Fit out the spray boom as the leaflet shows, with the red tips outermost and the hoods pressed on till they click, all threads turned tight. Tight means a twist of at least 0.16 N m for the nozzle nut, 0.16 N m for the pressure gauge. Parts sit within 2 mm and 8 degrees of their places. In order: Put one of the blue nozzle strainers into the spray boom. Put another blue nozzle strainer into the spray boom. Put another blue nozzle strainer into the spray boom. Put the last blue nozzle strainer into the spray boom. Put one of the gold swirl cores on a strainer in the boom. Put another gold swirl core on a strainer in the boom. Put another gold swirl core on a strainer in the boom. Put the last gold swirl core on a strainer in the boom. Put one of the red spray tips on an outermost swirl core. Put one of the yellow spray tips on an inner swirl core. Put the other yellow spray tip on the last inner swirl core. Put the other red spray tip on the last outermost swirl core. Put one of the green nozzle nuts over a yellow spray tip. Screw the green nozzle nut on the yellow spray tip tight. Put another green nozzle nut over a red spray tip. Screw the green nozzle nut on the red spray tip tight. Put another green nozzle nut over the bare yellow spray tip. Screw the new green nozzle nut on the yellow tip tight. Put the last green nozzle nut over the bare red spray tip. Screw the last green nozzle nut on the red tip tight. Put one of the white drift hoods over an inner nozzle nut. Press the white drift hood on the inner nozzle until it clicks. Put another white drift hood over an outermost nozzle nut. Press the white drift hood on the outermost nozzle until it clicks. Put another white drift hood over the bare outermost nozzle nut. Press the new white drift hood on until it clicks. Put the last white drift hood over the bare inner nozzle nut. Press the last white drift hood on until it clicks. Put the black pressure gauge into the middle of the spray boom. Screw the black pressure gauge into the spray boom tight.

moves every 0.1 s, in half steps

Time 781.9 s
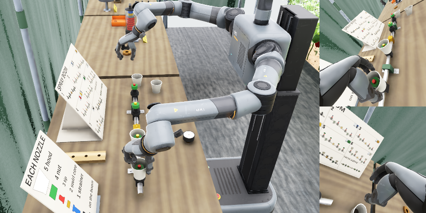C535 R461669598500600500402500518039t517518624i526574624m506575624r487541566e536629668 L487688434500600501573501432063t517493624i527414625m506414625r487460566e582631452

L497472499e494482502
L499476498r500500501e494484500
L499484498
hold
hold
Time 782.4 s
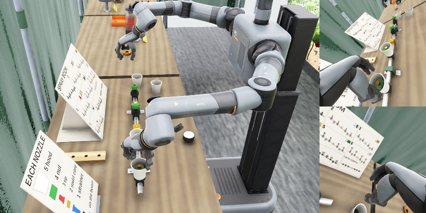C535 R461669598500600500402500518039t517518624i526574624m506575624r487541566e536629668 L486683433500600501573501432063t517493624i527414625m506414625r487460567e581629453

Lt500497500i500503500m500503500
Lt500492500i499508500m500508500
Lt500499500i500501500m500501500
Lt500495500i500502500m500502500r500500499
Lt500499500i500502500m500502500r500500499
Lt500496500i500505500m500505500r500499500
